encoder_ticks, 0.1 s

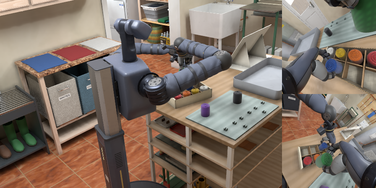R joints 105 15 -87 111 75 -71 61, 437 98 255, 0 0 -100, 76 65 0, 46, tips 15 15 124, 24 76 125, 6 76 125, -10 42 56, -22 42 51. L joints 82 57 -87 103 87 -51 -4, 552 195 120, 1 0 -100, -66 75 0, 46, tips 15 -15 124, 24 -76 125, 7 -76 125, -10 -43 56, -22 -41 51. Torso joints 673. Base. Camera -542 -1297 973, 39 80 -45, 87 -48 -9
3244,2220,1056,3309,2896,1241,2738,46,15,15,124,24,76,125,6,76,125,-10,42,56,-22,42,51,2982,2699,1063,3223,3037,1470,2007,46,15,-15,124,24,-76,125,7,-76,125,-10,-43,56,-22,-41,51,673,0,0,2048

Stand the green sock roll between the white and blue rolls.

3244,2220,1056,3310,2897,1240,2738,32,16,29,123,23,69,124,6,68,123,-11,43,56,-22,42,51,2948,2696,1054,3216,3011,1504,2004,32,16,-30,122,23,-68,124,6,-69,124,-10,-44,55,-21,-41,51,673,0,0,2048
